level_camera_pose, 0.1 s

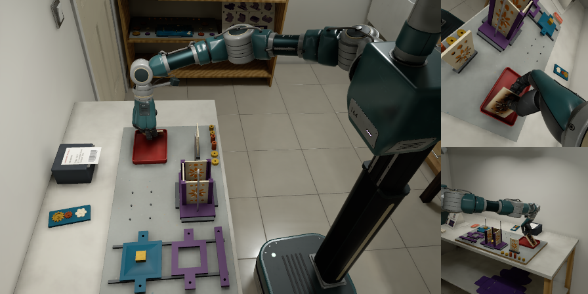R -190 814 868, -2 94 34, 9 34 -94, 11, tips 15 33 124, 24 59 125, 7 60 125, -10 43 56, -22 41 51. Base. Camera 916, 4 71 70, 100 -6 0
R453704467498594534509534406011t500500500i500500500m500500500r500500500l500500500 B500500500

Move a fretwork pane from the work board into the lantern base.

R453708464498594533509533406023t500494500i500508500m500506500r500499505l501498504
